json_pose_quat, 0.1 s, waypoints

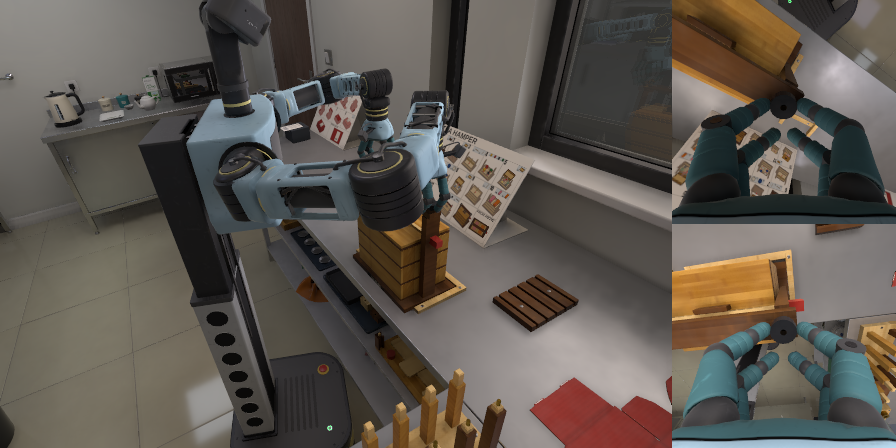R 442 -135 303, 0 0 -100, 24 -97 0, 25, tips 18 -21 131, 19 21 132, -19 12 129, -19 -14 129. L 388 117 302, 0 0 -100, -76 65 0, 26, tips 19 20 131, 19 -21 132, -19 -11 129, -19 12 129. Base. Camera 183 -857 753, 6 84 -54, 99 -12 -9
{"right": {"position": [0.442, -0.135, 0.303], "rotation": [0.001, 0.993, 0.118, 0.002], "gripper": 0.025, "thumb": [0.018, -0.021, 0.131], "index": [0.019, 0.021, 0.132], "middle": [-0.019, 0.012, 0.129], "ring": [-0.019, -0.014, 0.129]}, "left": {"position": [0.388, 0.117, 0.302], "rotation": [0.001, -0.419, 0.908, 0.001], "gripper": 0.026, "thumb": [0.019, 0.020, 0.131], "index": [0.019, -0.021, 0.132], "middle": [-0.019, -0.011, 0.129], "ring": [-0.019, 0.012, 0.129]}, "base": [0.000, 0.000, 0.000]}

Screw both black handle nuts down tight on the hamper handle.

{"right": {"position": [0.449, -0.145, 0.304], "rotation": [0.000, 0.889, 0.459, 0.002], "gripper": 0.033, "thumb": [0.018, -0.025, 0.131], "index": [0.019, 0.025, 0.132], "middle": [-0.019, 0.017, 0.129], "ring": [-0.019, -0.018, 0.129]}, "left": {"position": [0.375, 0.122, 0.303], "rotation": [0.000, -0.711, 0.704, 0.002], "gripper": 0.034, "thumb": [0.019, 0.026, 0.130], "index": [0.019, -0.026, 0.131], "middle": [-0.019, -0.021, 0.130], "ring": [-0.019, 0.022, 0.130]}, "base": [0.000, 0.000, 0.001]}
